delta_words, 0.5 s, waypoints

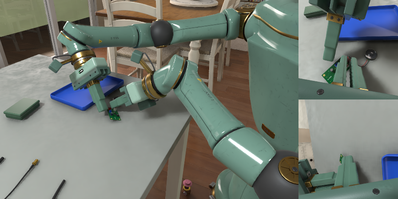R -122 342 516, 39 73 -56, -74 61 28, 0. L -85 345 540, -76 58 31, 54 28 79, 8. Camera 371, 1 52 85, 100 -2 0

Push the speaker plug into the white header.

R right 0 tipaway 0 open 1 L right 17 up 19 near 7 tipaway 0 open 42
